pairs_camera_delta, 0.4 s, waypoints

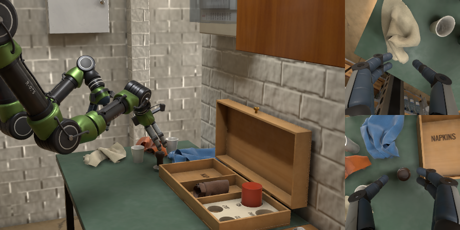R -54 102 1676, 41 84 36, 36 21 -91, 59, tips 0 -39 145, 12 38 146, -12 38 147. L -280 41 1773, 1 98 22, 80 13 -59, 43, tips 0 30 146, 12 -29 146, -12 -29 147. Base. Camera 586, 0 -97 -23

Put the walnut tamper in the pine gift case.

R: position x=+4 y=+35 z=+8 grip=-20 thumb thumb_x=+0 thumb_y=+14 thumb_z=-2 index index_x=+0 index_y=-11 index_z=-1 middle middle_x=+0 middle_y=-11 middle_z=-1 | L: position x=+0 y=+0 z=+0 rotation rx=-0.4 ry=+0.5 rz=-0.5 grip=-1 thumb thumb_x=+0 thumb_y=+1 thumb_z=+0 index index_x=+0 index_y=-1 index_z=+0 | base forward=+0 left=+0 turn_left=+0.0
